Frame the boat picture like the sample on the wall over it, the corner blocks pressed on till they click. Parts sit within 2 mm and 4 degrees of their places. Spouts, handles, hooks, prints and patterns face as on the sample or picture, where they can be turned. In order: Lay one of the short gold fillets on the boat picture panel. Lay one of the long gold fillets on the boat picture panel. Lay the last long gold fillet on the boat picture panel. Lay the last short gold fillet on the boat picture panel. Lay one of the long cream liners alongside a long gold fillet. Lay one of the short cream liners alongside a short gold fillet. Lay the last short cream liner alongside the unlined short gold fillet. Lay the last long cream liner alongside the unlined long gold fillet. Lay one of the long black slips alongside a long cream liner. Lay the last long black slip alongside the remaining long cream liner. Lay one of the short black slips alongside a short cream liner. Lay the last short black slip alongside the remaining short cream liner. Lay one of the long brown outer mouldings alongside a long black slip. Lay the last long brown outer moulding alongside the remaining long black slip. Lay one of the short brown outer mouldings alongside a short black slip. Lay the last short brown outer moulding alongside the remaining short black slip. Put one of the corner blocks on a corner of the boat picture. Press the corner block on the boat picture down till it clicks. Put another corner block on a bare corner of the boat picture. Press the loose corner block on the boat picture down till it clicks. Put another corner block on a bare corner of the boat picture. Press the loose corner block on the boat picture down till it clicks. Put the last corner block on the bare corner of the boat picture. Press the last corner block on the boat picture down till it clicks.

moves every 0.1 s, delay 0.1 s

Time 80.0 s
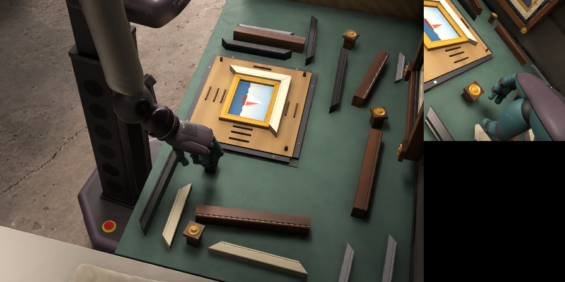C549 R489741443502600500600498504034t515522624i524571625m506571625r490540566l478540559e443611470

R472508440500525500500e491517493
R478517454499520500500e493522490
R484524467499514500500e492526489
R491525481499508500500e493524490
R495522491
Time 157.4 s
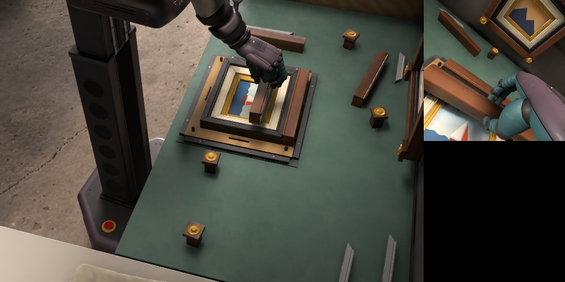C549 R531736508509600497596491474025t515526624i524566625m506566625r490543556l478541551e480614469

B449494500
B442493500
R500500500 B442493500
B447494501
B458495501
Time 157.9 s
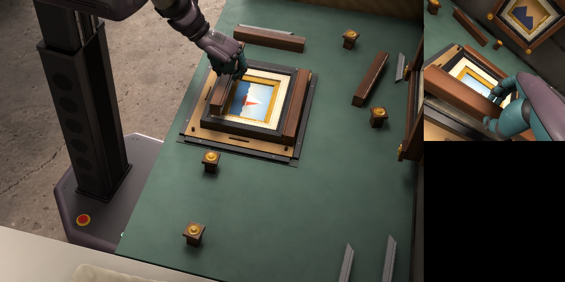C549 R506736514509600497596491474025t515526624i524566625m506566625r490543556l478541551e457613475

B472497500
B488499499
hold
hold
hold
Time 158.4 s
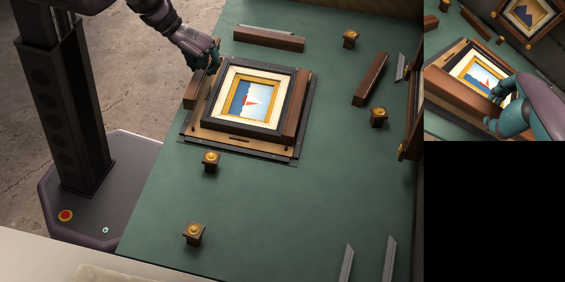C549 R494736518509600498596491474025t515526624i524566625m506566625r490543556l478541551e445613479

hold
hold
hold
hold
R499504501
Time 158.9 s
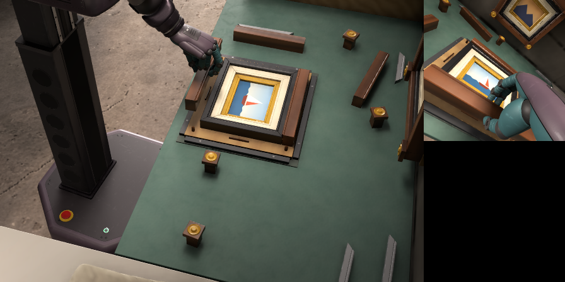C549 R495736518509600498596491474025t515526624i524566625m506566625r490543556l478541551e445613479

R499510501
R498519501
R499525500
R499526500
R499522501
